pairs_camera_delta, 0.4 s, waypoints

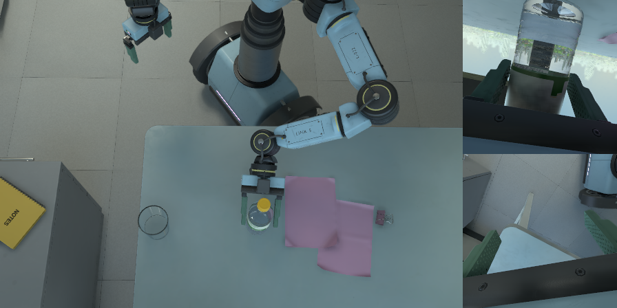R -216 -294 1225, -4 38 93, 70 -66 29, 110. L 74 178 1195, -8 100 -3, 100 8 0, 73. Camera 1244, 3 -38 -93

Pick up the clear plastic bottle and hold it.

R: position x=+0 y=+0 z=+0 | L: position x=+0 y=+0 z=+0 grip=-14
